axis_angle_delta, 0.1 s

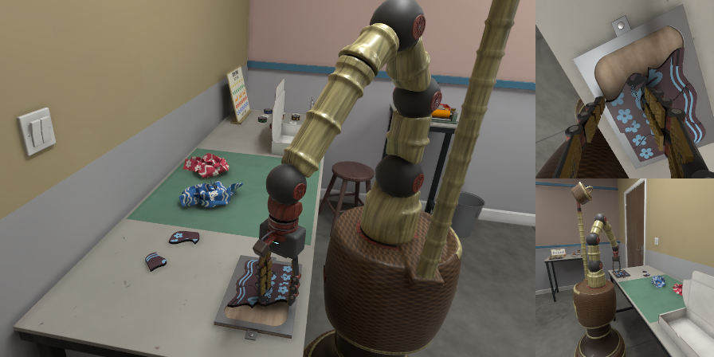R 348 313 48, 0 0 -100, 89 -46 0, 60. Base. Camera 346 977 653, 5 -90 -43, -100 -8 5

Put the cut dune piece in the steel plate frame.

position: 0.0 0.0 -0.5; gripper: 5.9
